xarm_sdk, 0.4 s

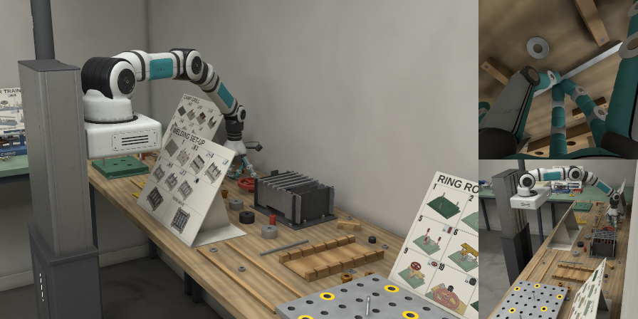R 663 356 14, 0 0 -100, -100 0 0, 4, tips 0 -9 145, 107 -35 135, 6 8 146, -6 8 146, -108 -35 133. Base. Camera -382 -1400 654, 50 82 -27, 86 -52 1
arm.set_servo_cartesian([663.4, 356.2, 14.0, 179.9, 0.0, -89.9])
arm.set_gripper_position(19)
arm.move_thumb(0.0, -9.4, 145.1)
arm.move_index(106.7, -34.6, 134.7)
arm.move_middle(6.0, 8.2, 145.6)
arm.move_ring(-5.7, 8.0, 145.7)
arm.move_little(-108.1, -35.1, 133.3)
base.move(0.0, 0.0, 0.0)

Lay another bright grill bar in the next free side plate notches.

arm.set_servo_cartesian([662.4, 355.6, 12.7, 179.8, -0.1, -89.9])
arm.set_gripper_position(34)
arm.move_thumb(0.0, 12.1, 129.4)
arm.move_index(97.7, -31.6, 140.8)
arm.move_middle(-6.2, -9.1, 131.5)
arm.move_ring(6.6, -9.4, 131.5)
arm.move_little(-98.7, -32.0, 140.1)
base.move(0.0, 0.2, 0.0)
